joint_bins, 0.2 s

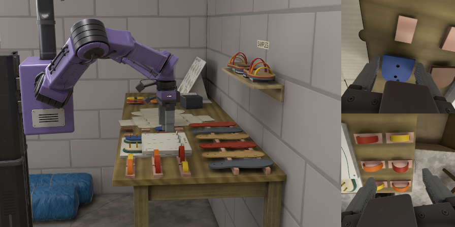R joints 154 50 30 118 -34 -85 67, 435 -257 172, 0 0 -100, 0 -100 0, 94. L joints 119 38 34 87 -42 -68 38, 557 298 23, 0 0 -100, -16 -99 0, 72. Torso joints 689. Base. Camera 120 -1629 520, 23 95 -21, 97 -24 0

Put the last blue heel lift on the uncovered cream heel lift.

128 128 128 128 128 128 128 255 128 128 128 128 128 128 128 122 128 128 128 128
